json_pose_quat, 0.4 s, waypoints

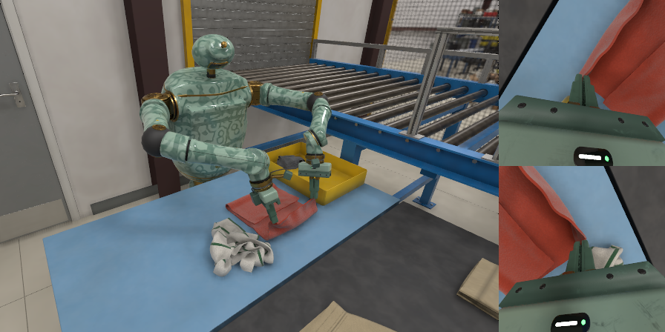R 624 -103 85, 26 21 -94, 92 -35 18, 2. L 612 111 86, 27 -16 -95, -87 -47 -17, 2. Base. Camera 1138 -631 655, -69 56 -46, 62 78 3
{"right": {"position": [0.624, -0.103, 0.085], "rotation": [0.010, -0.803, -0.571, -0.170], "gripper": 0.002}, "left": {"position": [0.612, 0.111, 0.086], "rotation": [0.003, -0.841, 0.517, -0.158], "gripper": 0.002}, "base": [0.000, 0.000, 0.000]}

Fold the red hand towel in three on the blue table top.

{"right": {"position": [0.530, -0.106, 0.139], "rotation": [-0.061, -0.630, -0.764, -0.127], "gripper": 0.000}, "left": {"position": [0.522, 0.107, 0.141], "rotation": [0.069, -0.677, 0.724, -0.116], "gripper": 0.000}}
